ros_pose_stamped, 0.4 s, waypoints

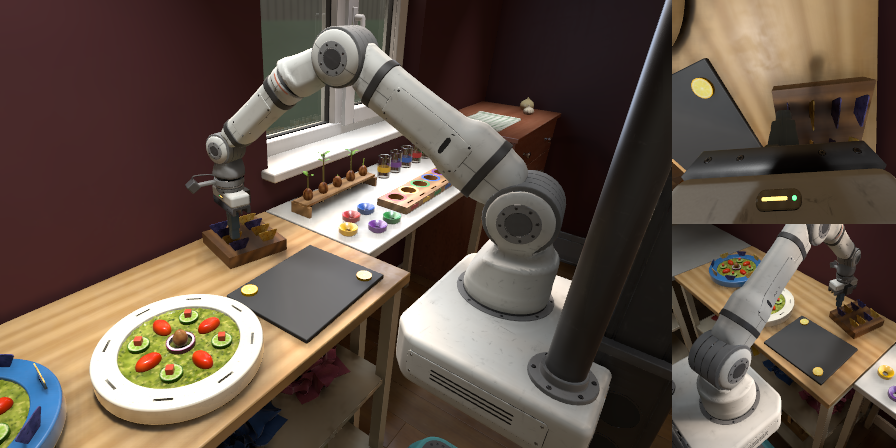R 692 112 887, -2 0 -100, 97 -23 -2, 0. Base. Camera -101 689 1406, 56 -69 -45, -77 -64 3
pose: {position: {x: 0.6916, y: 0.1118, z: 0.8870}, orientation: {x: -0.783, y: -0.622, z: 0.005, w: 0.006}}
gripper: {position: 0.0000}
base: {forward: 0.0000, left: 0.0000, turn_left: 0.000}

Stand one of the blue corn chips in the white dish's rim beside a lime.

pose: {position: {x: 0.6973, y: 0.1039, z: 0.8813}, orientation: {x: -0.775, y: -0.631, z: 0.002, w: 0.004}}
base: {forward: 0.0001, left: 0.0001, turn_left: 0.000}
